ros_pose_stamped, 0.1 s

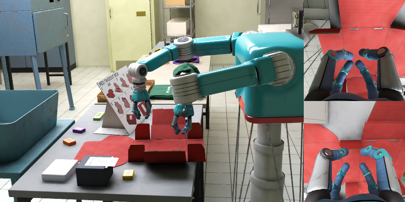R 551 -137 123, -6 0 -100, -71 70 4, 36, tips 0 -25 123, 24 0 123, 0 25 123, -24 0 123. L 371 70 118, 16 0 -99, 69 71 11, 20, tips 0 21 120, 12 0 118, 0 -12 118, -12 0 118. Base. Camera 333 1661 714, 9 -96 -28, -100 -8 -4
right_pose: {position: {x: 0.5507, y: -0.1366, z: 0.1234}, orientation: {x: 0.387, y: -0.922, z: -0.010, w: 0.027}}
right_gripper: {position: 0.0359}
right_thumb: {thumb_x: 0.0000, thumb_y: -0.0246, thumb_z: 0.1233}
right_index: {index_x: 0.0244, index_y: 0.0000, index_z: 0.1231}
right_middle: {middle_x: 0.0000, middle_y: 0.0247, middle_z: 0.1234}
right_ring: {ring_x: -0.0242, ring_y: 0.0000, ring_z: 0.1231}
left_pose: {position: {x: 0.3707, y: 0.0698, z: 0.1181}, orientation: {x: 0.376, y: 0.923, z: 0.032, w: 0.072}}
left_gripper: {position: 0.0197}
left_thumb: {thumb_x: 0.0000, thumb_y: 0.0212, thumb_z: 0.1202}
left_index: {index_x: 0.0118, index_y: 0.0000, index_z: 0.1183}
left_middle: {middle_x: 0.0000, middle_y: -0.0118, middle_z: 0.1181}
left_ring: {ring_x: -0.0122, ring_y: 0.0000, ring_z: 0.1179}
base: {forward: 0.0000, left: 0.0000, turn_left: 0.000}

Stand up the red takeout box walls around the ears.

right_pose: {position: {x: 0.5506, y: -0.1365, z: 0.1230}, orientation: {x: 0.387, y: -0.922, z: -0.010, w: 0.027}}
right_gripper: {position: 0.0364}
right_thumb: {thumb_x: 0.0000, thumb_y: -0.0248, thumb_z: 0.1234}
right_index: {index_x: 0.0251, index_y: 0.0000, index_z: 0.1230}
right_middle: {middle_x: 0.0000, middle_y: 0.0251, middle_z: 0.1235}
right_ring: {ring_x: -0.0246, ring_y: 0.0000, ring_z: 0.1233}
left_pose: {position: {x: 0.3540, y: 0.0805, z: 0.1178}, orientation: {x: 0.375, y: 0.921, z: 0.039, w: 0.096}}
left_gripper: {position: 0.0277}
left_thumb: {thumb_x: 0.0000, thumb_y: 0.0243, thumb_z: 0.1232}
left_index: {index_x: 0.0248, index_y: 0.0000, index_z: 0.1233}
left_middle: {middle_x: 0.0000, middle_y: -0.0248, middle_z: 0.1231}
left_ring: {ring_x: -0.0252, ring_y: 0.0000, ring_z: 0.1229}
base: {forward: 0.0001, left: 0.0000, turn_left: 0.000}
